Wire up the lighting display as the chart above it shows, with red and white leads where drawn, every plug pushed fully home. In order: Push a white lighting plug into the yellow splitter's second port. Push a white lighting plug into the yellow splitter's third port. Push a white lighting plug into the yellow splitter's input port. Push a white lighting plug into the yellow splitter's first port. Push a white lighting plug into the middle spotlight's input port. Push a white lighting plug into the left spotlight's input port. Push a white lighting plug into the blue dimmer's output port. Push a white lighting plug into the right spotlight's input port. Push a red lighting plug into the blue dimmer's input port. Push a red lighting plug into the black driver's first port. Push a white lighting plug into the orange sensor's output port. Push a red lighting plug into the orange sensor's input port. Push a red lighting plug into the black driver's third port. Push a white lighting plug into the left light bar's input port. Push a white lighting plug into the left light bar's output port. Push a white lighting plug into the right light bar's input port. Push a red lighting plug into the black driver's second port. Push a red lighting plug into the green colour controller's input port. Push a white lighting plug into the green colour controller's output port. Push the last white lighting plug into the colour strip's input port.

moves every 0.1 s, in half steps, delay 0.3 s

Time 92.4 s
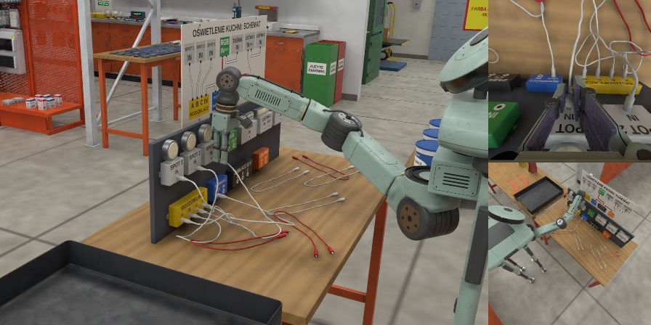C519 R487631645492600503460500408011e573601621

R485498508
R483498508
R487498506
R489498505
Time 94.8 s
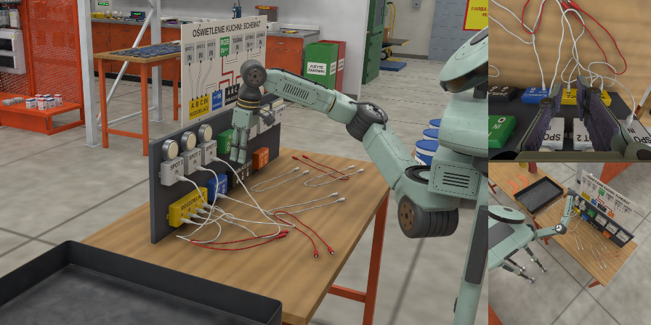C519 R503622622488599505462501408022e592595627

R520608458495448489500e499564524
R507620483497440490500e491574523
R499618496497442490500e487574518
R498610498499446492500e488568514
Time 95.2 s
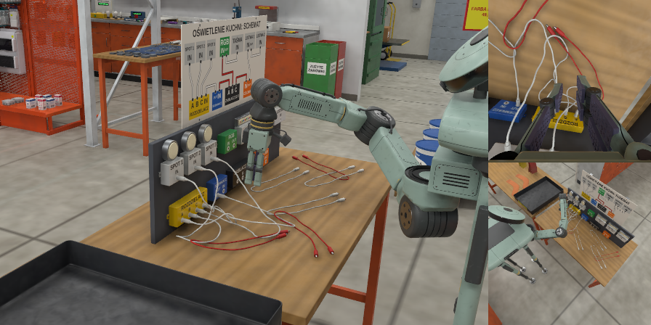C519 R513635604492600502485501401022e599599631

R498582498501460494500e493548509
R500556498501472496500e492528503
R500524500
R500508500500496500500
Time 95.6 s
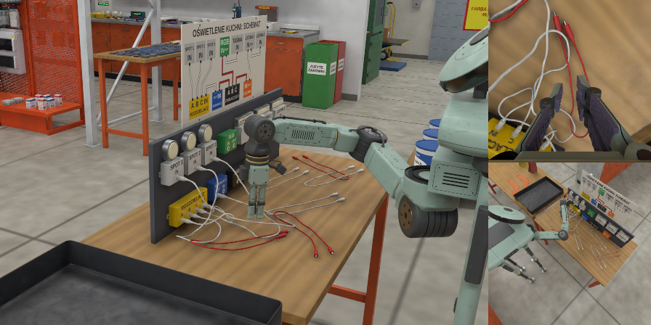C519 R513659603499600499526500403022e597614635

hold
hold
R500522502
R502546502
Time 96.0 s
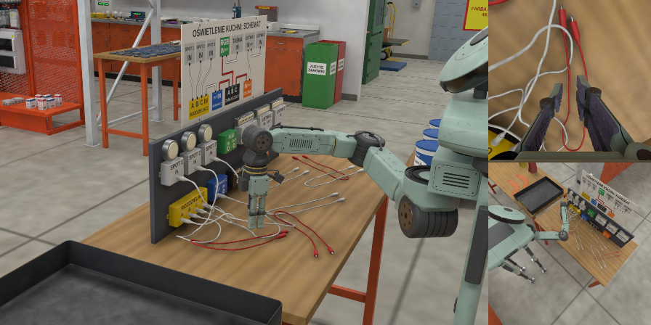C519 R513664603500600500534500406022e596618635

R502552502502502498500
R500540500
R500526500500500500500
R500516500
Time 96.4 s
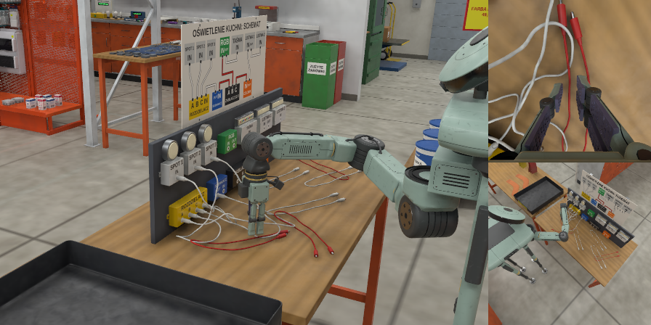C519 R513671603500600500534500406022e596621636

hold
hold
R500502500500500500478
hold
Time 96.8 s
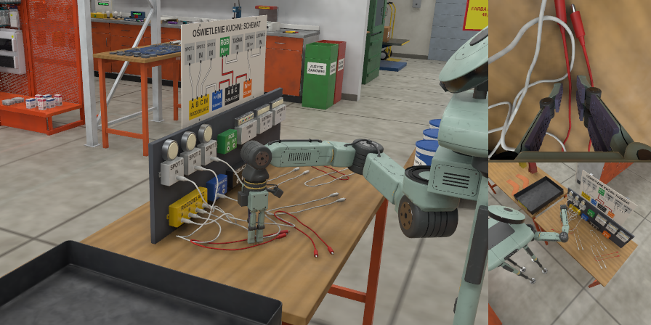C519 R513676603500600500534500406022e596624636

hold
hold
hold
hold
hold
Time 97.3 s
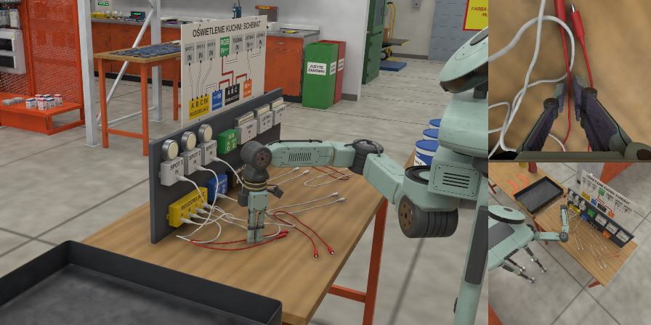C519 R513676603500600500534500406009e596624636

hold
R500494500
R498474500e498480498
R496454499e495468495
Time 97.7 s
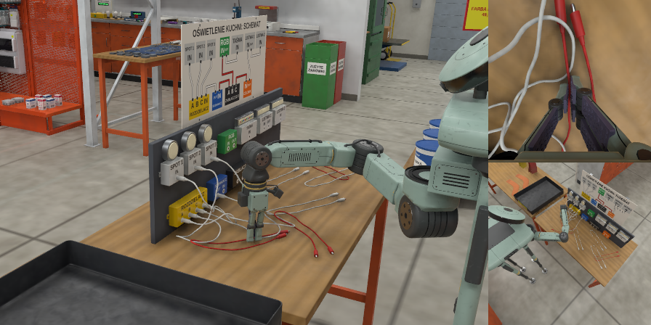C519 R513676603500600500534500406003e596624636

R496442497
R496440497
R492440497
R490438497e494450489
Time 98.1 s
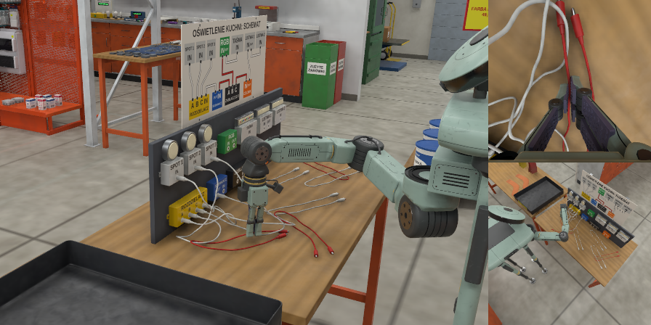C519 R512671603500600500534500406003e596621636

R490436497e496430483
R488434496e492442483
R488444496e488466486
R490456497e486476488
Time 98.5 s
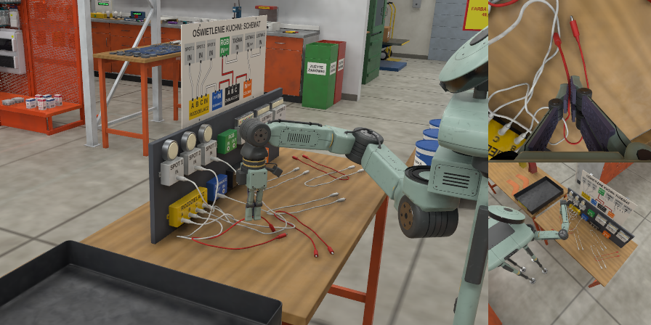C519 R511658602500600500534500406003e594613634

R494474497
hold
hold
hold
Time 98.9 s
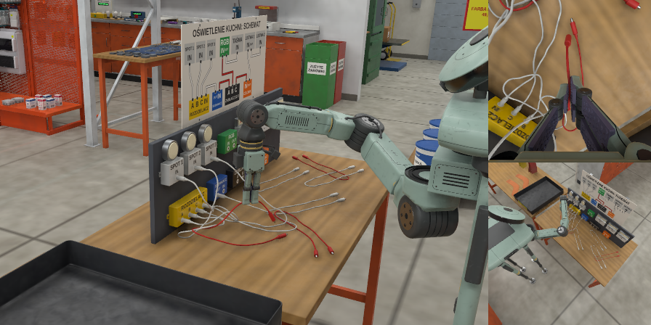C519 R509645601501600500534500406003e592604630

hold
hold
hold
hold
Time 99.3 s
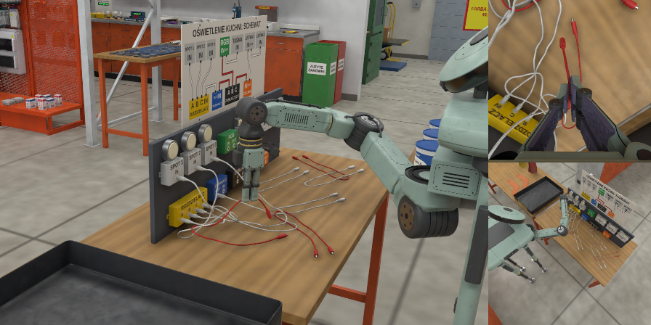C519 R508644601500600500534500406003e591603630

hold
hold
R492512489500480500500
R483524475500458500500
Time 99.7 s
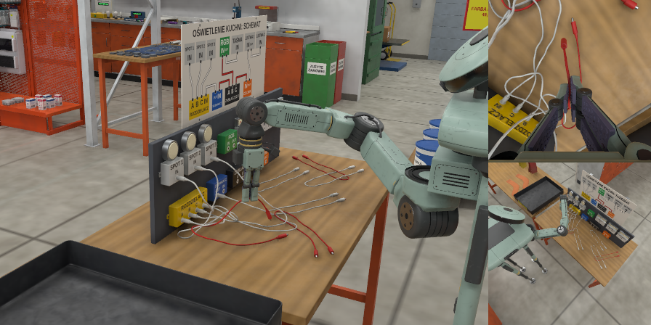C519 R508644601500600500534500406003e591603630

R475536464500440500500e466528497
R471542460500432500500e462528495
R470548457500432502500e457532492
R473550462500444502500e463534493
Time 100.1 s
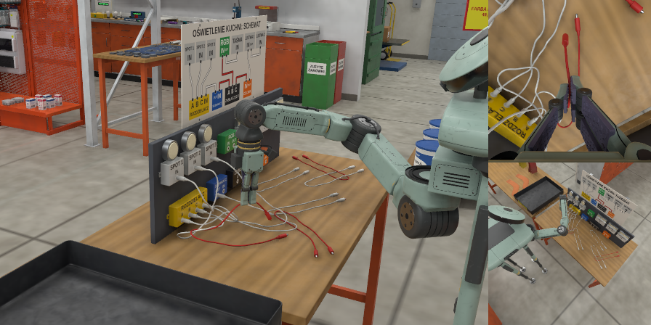C519 R507647599500600500548500412003e589606630

R480552469500464500500e474532496
R485552476500484500500e480528497
R487550480500494502500e486524498
R490548482
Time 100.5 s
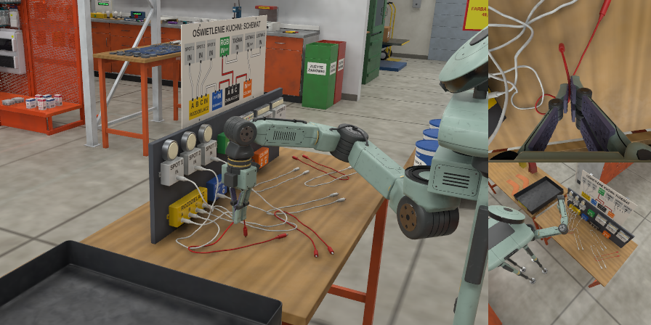C519 R500657590500600500583500444003e580613629

R492544483
R492538487500500500527
R495522493
hold
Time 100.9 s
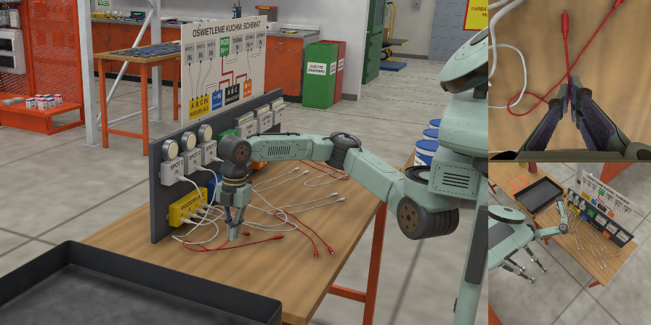C519 R498668585500600500587500451003e576618628

hold
hold
hold
R500498500
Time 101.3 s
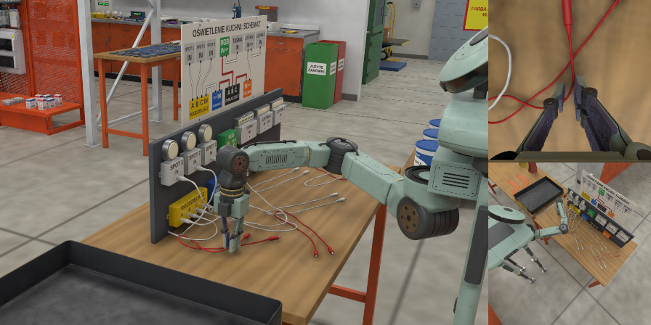C519 R497673583500600500587500451018e575621628

R500488500
R500474500
R500458500e499476496
R500444500e499466494
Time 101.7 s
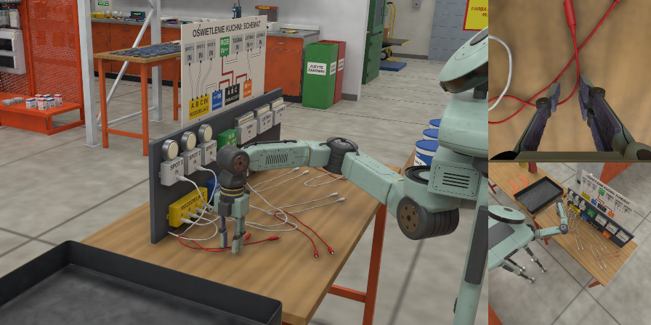C519 R497673583500600500587500451030e575621628

R500442498e495468491
R500450498500500500492e497478493
R500472500e499486496
hold
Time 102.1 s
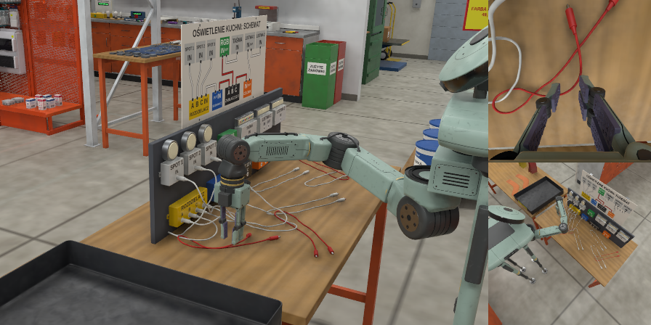C519 R497664583500600500587500451030e575616627

hold
hold
hold
R505500507500526500500
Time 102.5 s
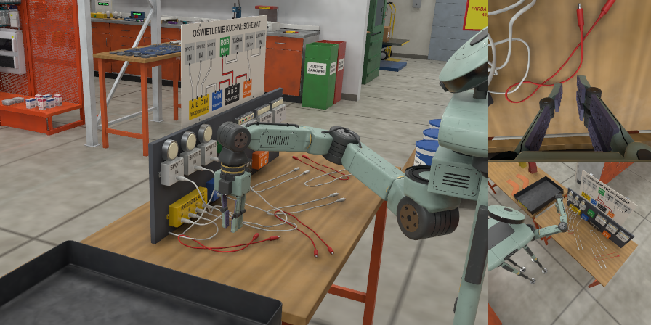C519 R497657583500600500587500451022e575613626

R510500512500554502500
R516500516502572502500e523482507
R518498519502582502500e529476508
R518498519502586502500e525478506
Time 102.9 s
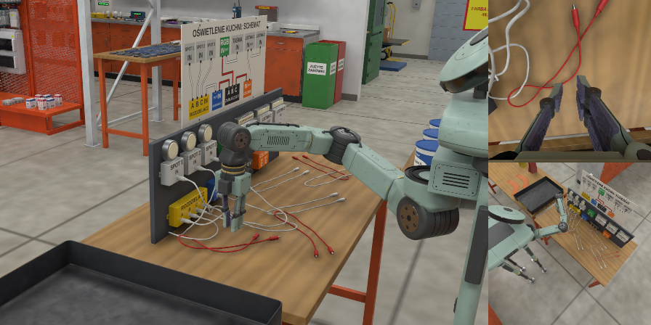C519 R497658584500600500580500440022e575613626

R517500521502586502500e525482506
R518500519502584500500e522478503
R518500519502586500500e520476501
R516502518504586501500e518476499
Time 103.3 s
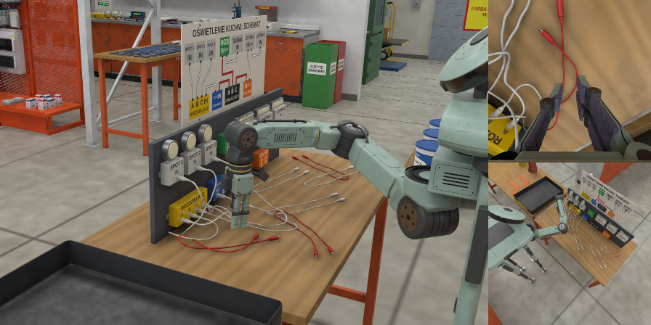C519 R501657588498600502531503405022e581609628

R516504518504588501500e516478498
R516504518502588500500e514478498
R516506518502586498500e513476496
R516510518502584498500e511480495
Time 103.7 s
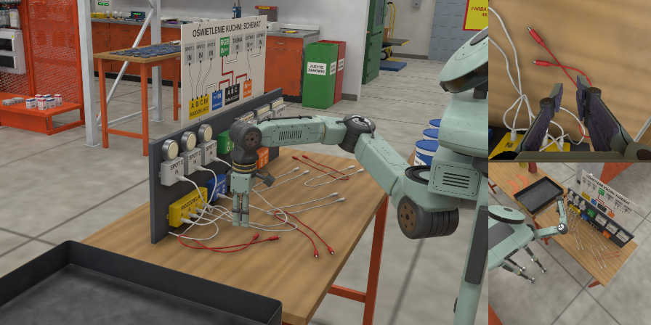C519 R505658592500600505467505406022e585604628

R516510516502586498500e507512507
R516510518502586498500e507518509
R513512520502586498500e510502503
R514510518502586498500e512488500
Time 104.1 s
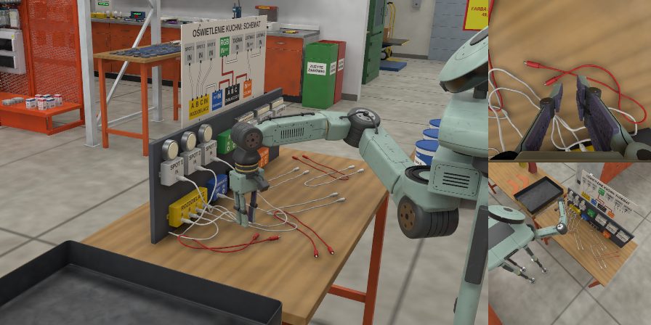C519 R508659596504600506417507445022e588599628

R516510516501582496500
R514510516501570496500e511516510
R508508511500554498500e508524511
R505504505500528500500e505510505
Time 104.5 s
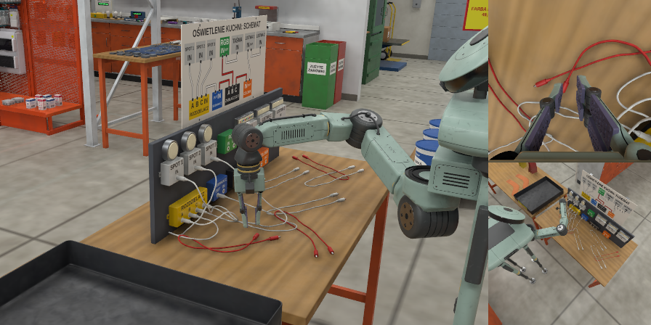C519 R511662600509600503401509506022e591600629

R502500502
hold
hold
R500526498496496497496
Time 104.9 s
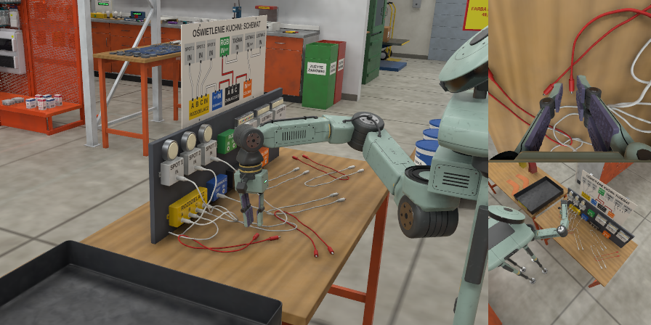C519 R513663602510599499408510538022e593603630

R500550498493494495500
R498556500
R500546502496498497500
R502528500
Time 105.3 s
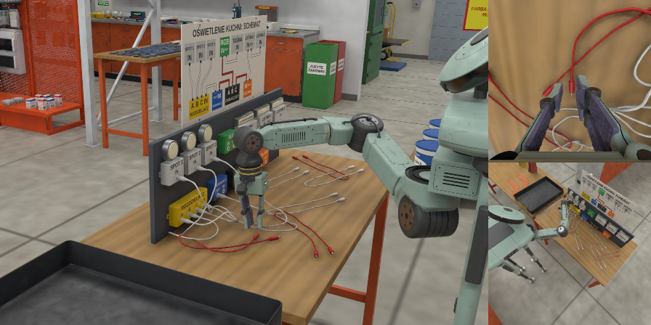C519 R513667602512599498407512536020e592604631

R500514500500500500500
hold
hold
hold
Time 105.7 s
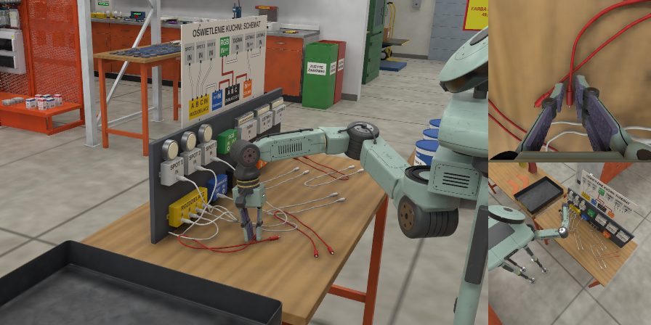C519 R513675602513599495407514534018e591610632

hold
R500500500500500500482
hold
hold
hold
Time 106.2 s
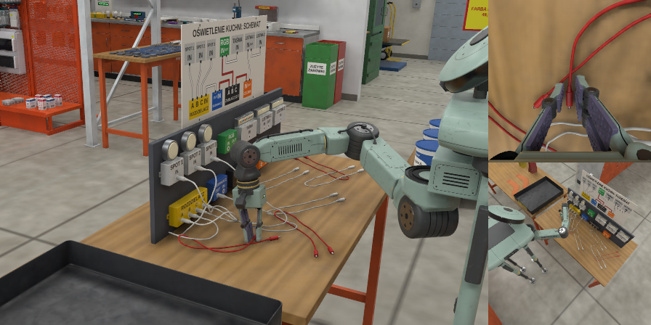C519 R513675602513599496407514535018e591611632

hold
hold
R500496500
R500472500
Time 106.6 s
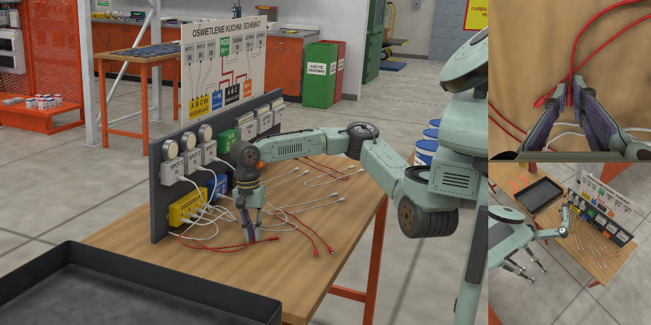C519 R513675602513599496407514535011e591611632

R503446505500498500500
R517432525502486500500e525466497
R531428549504472503500e542464500
R546436575504458503500e562476507
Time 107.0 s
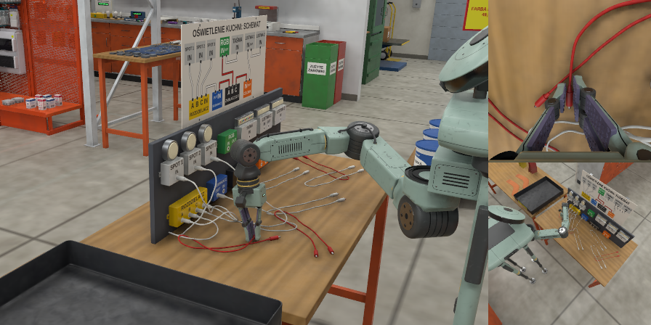C519 R513673602513599496407514535011e591610632

R558448591504448503500e573490511
R562454600506444503500e581496510
R562456602505440505500e582500506
R549464606505434505500e568510506
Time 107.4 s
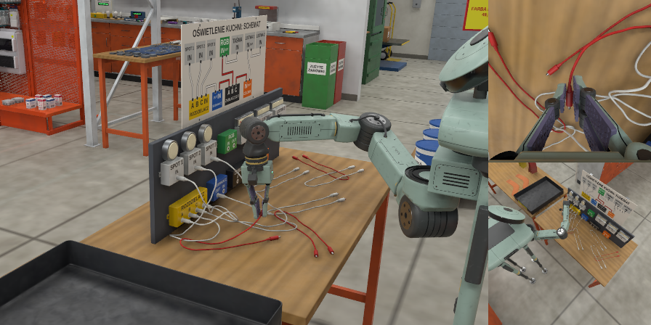C519 R519658612511599500402511516011e600603632

R528476611503428507500e548520507
R481506600503424507500e507532509
R437534584503424508500e466544511
R407554567503430508500e434548511
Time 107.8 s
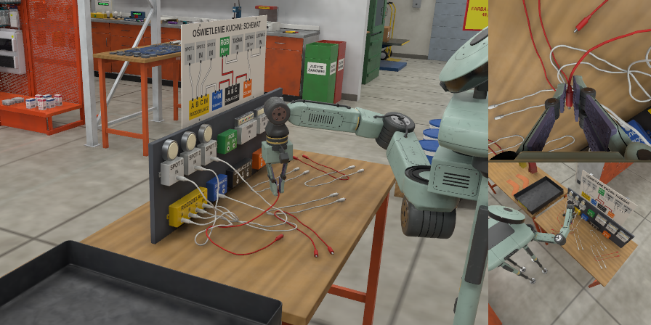C519 R532649634505600507404507471011e617604634

R399560554503440508500e424544505
R401560544501450508500e423542499
R409554539501460506500e424534493
R431542530501476504500
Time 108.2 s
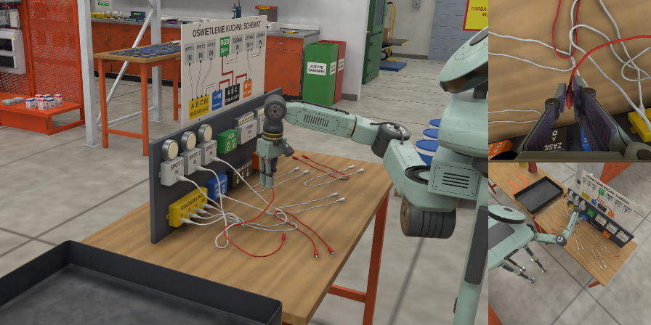C519 R522654653496600507433503426011e612612636

R451530519
R473516508
hold
hold
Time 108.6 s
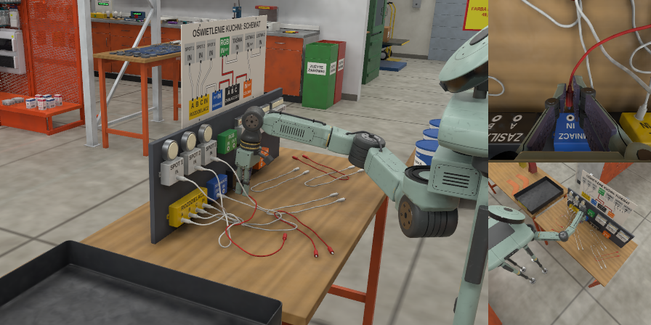C519 R504665662490599504457500410011e595620635

hold
hold
hold
hold
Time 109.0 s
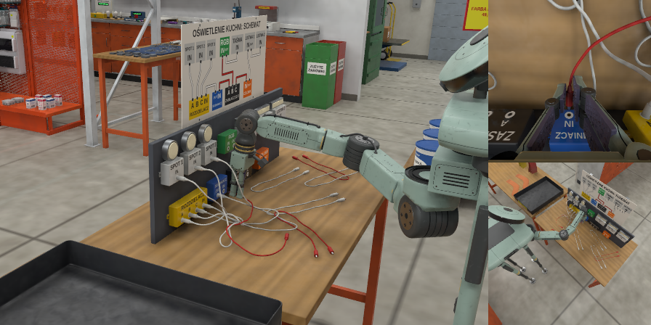C519 R500667663489599505458500409011e592621635

hold
hold
hold
hold
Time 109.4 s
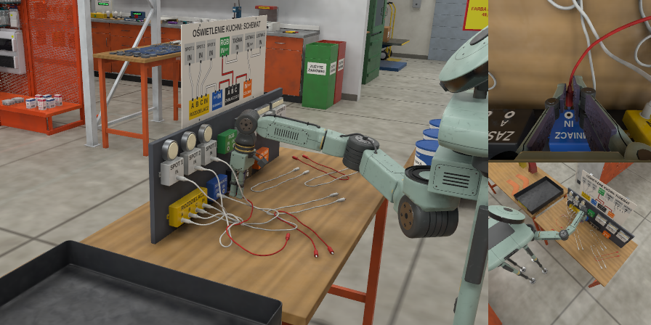C519 R500667663489599505458500409011e592621635

hold
hold
R491498505500498500500
R482498510500496500500
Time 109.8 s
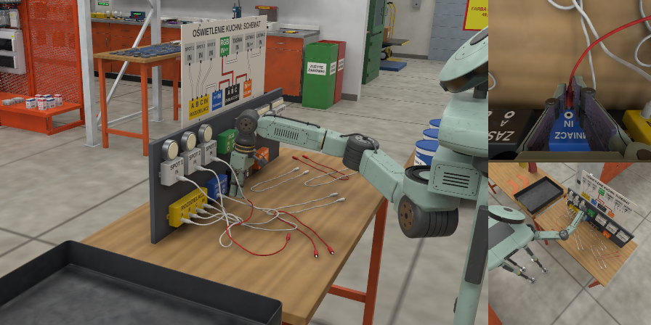C519 R500667663489599505458500409011e592621635

R482500510
R485500508502498502500
R491498505503500505500
R493496503503500507500
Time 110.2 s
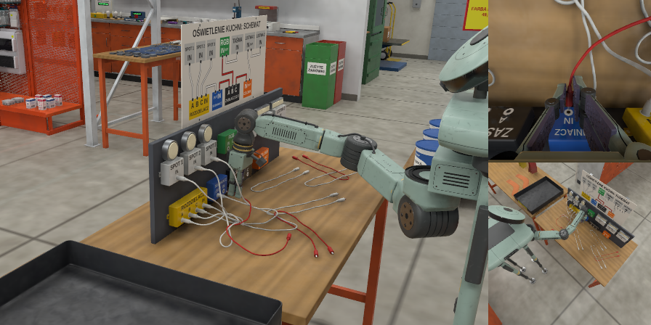C519 R498666664489599505459500409011e590621634

R493496503503500508500
R493494503503500508500
R489494505503500507500
R487494506
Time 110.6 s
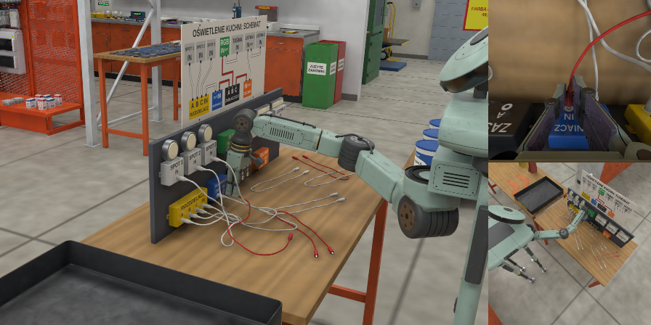C519 R497667665488599506459500409011e588621633

R485496506
R483496508
R485496506
hold
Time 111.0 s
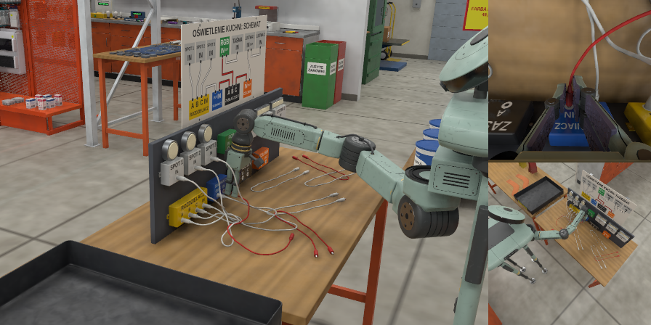C519 R496666666486599506459500409011e589622634

R494498501
R500498498
hold
R500498498
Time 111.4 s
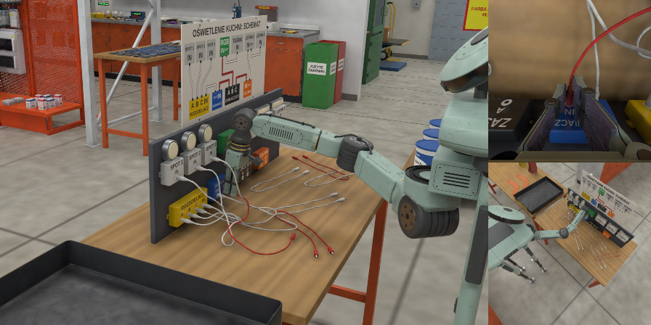C519 R495666666486599506459500409011e587621633

hold
hold
hold
hold
